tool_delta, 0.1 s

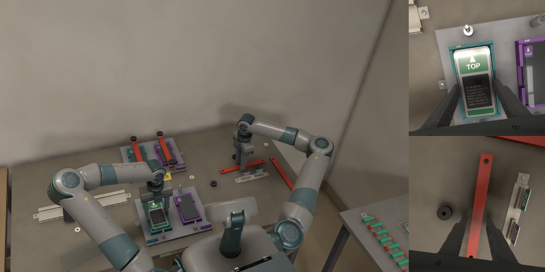R 242 1353 1377, 0 100 0, 38 0 -93, 41. L -134 1335 1045, 0 100 0, 94 0 34, 72. Base. Camera 1379, 3 65 76, 100 -5 0

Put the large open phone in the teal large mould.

R500500507 L500500507500500500492 B500500500
